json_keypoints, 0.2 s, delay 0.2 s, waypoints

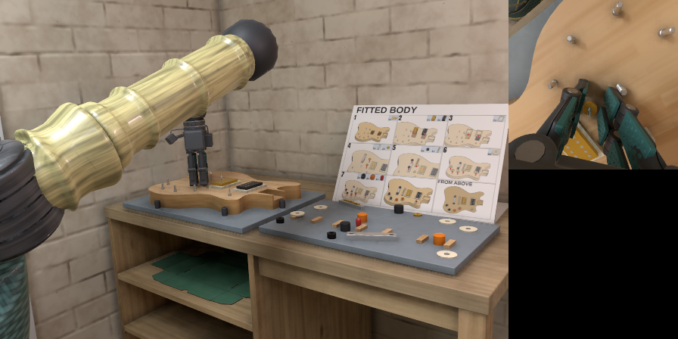R 836 48 963, 0 0 -100, 86 51 -1, 24. Camera -277 -815 1257, 84 51 -20, 50 -86 -6
{"arm": {"points": [836.9, 48.7, 1083.0, 817.3, 37.1, 963.1, 855.3, 59.5, 962.9]}}

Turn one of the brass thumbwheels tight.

{"arm": {"points": [830.2, 38.8, 1080.2, 825.4, 16.8, 960.3, 833.4, 60.1, 960.1]}}
